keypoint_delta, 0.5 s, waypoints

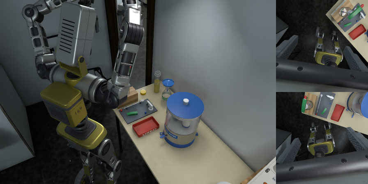R -47 481 1026, 0 100 0, 87 0 -49, 110. L -298 533 1142, 0 100 0, 87 0 -49, 110. Base. Camera 1151, -1 68 73, 100 1 0

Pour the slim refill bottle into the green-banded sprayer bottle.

R501500499 L501500499 B542494329
